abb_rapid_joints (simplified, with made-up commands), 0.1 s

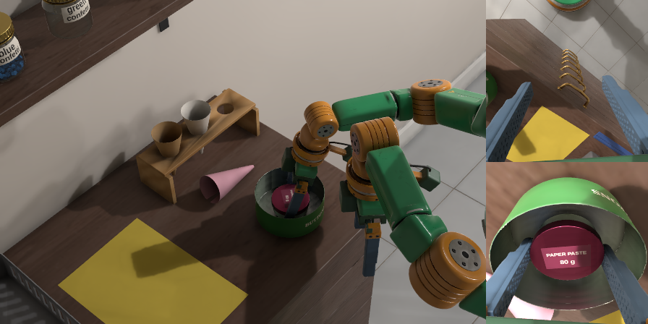R joints 33 57 -33 83 59 -76 17, 421 -340 28, 26 0 -97, 8 100 2, 74. L joints 118 -3 -88 73 -64 98 -102, 327 -44 265, 0 0 -100, 0 100 0, 80. Torso joints 857. Camera 493 702 1256, 1 -69 -73, -100 4 -5
T_ROB_R: MoveAbsJ [33.1,57.0,-33.5,83.5,59.1,-75.9,17.0], v10, fine, tool0;
T_ROB_R: g_MoveTo 74.4;
T_ROB_L: MoveAbsJ [117.6,-3.0,-88.5,72.6,-63.6,97.9,-102.2], v10, fine, tool0;
T_ROB_L: g_MoveTo 80.0;
Set_torso [857.3];

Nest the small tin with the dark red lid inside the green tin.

T_ROB_R: MoveAbsJ [32.5,56.3,-33.8,82.5,58.5,-74.7,16.7], v50, fine, tool0;
T_ROB_R: g_MoveTo 70.2;
